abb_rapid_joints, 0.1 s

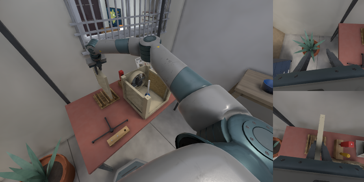R joints 95 14 -101 63 -97 64 41, 848 -57 332, 41 9 -91, 21 -98 0, 20. L joints 108 89 -99 137 -108 88 72, 460 486 372, 38 17 -91, 42 -91 0, 69. Torso joints 769. Base. Camera 125 -36 777, 61 -33 -72, -47 -88 0
T_ROB_R: MoveAbsJ [95.4,13.7,-101.0,63.1,-96.9,64.2,41.0], vmax, fine, tool0;
T_ROB_R: g_MoveTo 19.9;
T_ROB_L: MoveAbsJ [107.6,88.9,-99.3,136.8,-107.6,87.6,72.3], vmax, fine, tool0;
T_ROB_L: g_MoveTo 69.0;
Set_torso [769.1];
Set_base [0.0,0.0,0.0];

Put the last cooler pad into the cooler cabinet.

T_ROB_R: MoveAbsJ [102.4,19.7,-99.8,71.9,-93.6,69.4,42.5], vmax, fine, tool0;
T_ROB_R: g_MoveTo 0.1;
T_ROB_L: MoveAbsJ [107.7,88.9,-99.2,136.8,-107.4,87.8,72.3], vmax, fine, tool0;
Set_torso [768.2];
Set_base [-0.1,-0.2,0.0];
